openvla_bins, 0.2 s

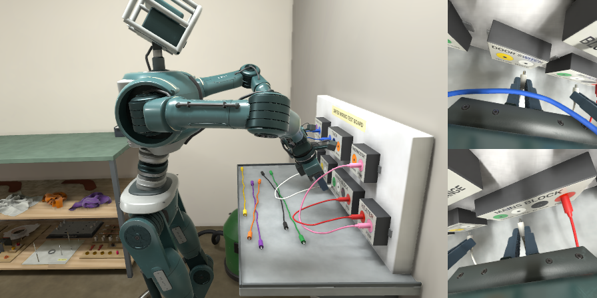R 324 117 962, 54 75 38, -3 47 -88, 11. L 332 76 1104, 55 84 6, -4 10 -99, 11. Base. Camera 507, -4 -96 -29

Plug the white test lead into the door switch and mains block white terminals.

135 128 127 128 128 128 0 135 128 127 128 128 128 1 128 128 128
